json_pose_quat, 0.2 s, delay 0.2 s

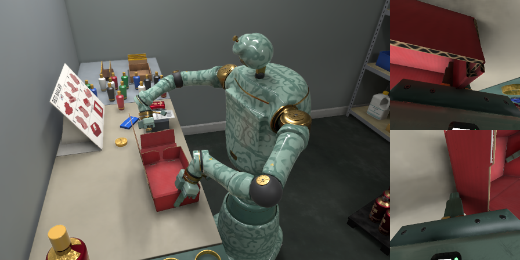R 487 -204 69, 4 54 -84, 5 84 55, 0. L 489 149 25, 47 -4 -88, 8 100 -1, 10. Base. Camera 731 879 875, -33 -76 -56, -92 39 1
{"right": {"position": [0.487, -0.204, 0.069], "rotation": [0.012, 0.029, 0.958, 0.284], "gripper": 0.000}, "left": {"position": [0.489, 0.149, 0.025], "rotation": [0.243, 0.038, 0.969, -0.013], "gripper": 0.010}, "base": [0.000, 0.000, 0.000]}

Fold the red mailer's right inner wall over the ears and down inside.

{"right": {"position": [0.473, -0.186, 0.091], "rotation": [0.012, 0.028, 0.939, 0.342]}, "left": {"position": [0.491, 0.152, 0.017], "rotation": [0.260, 0.026, 0.965, -0.009], "gripper": 0.001}}
